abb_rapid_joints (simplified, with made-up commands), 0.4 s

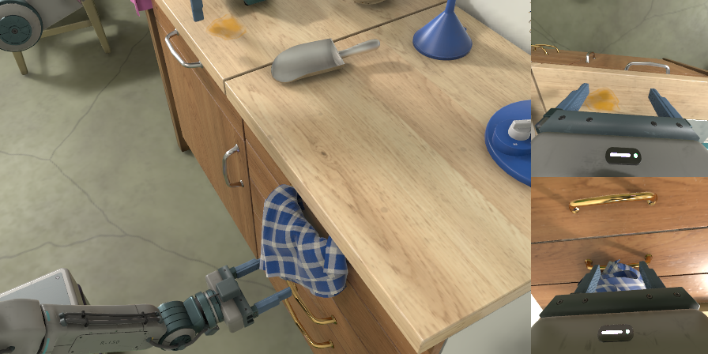R joints 12 2 38 0 40 2, 653 -260 574, 100 0 0, 0 100 0, 71. L joints 48 0 68 0 -116 0, 724 240 884, 0 0 -100, 0 100 0, 110. Torso joints 717. Camera 435 -738 1452, 27 61 -75, 89 -46 -5
T_ROB_R: MoveAbsJ [12.5,1.6,38.0,-0.4,39.6,1.8], v10, fine, tool0;
T_ROB_R: g_MoveTo 71.2;
T_ROB_L: MoveAbsJ [48.0,0.0,67.7,-0.1,-115.6,0.0], v10, fine, tool0;
T_ROB_L: g_MoveTo 110.0;
Set_torso [716.6];

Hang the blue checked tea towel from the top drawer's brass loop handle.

T_ROB_R: MoveAbsJ [3.3,0.0,48.0,0.1,40.1,-0.1], v150, fine, tool0;
T_ROB_L: MoveAbsJ [47.9,0.0,67.8,-0.1,-115.7,0.0], v10, fine, tool0;
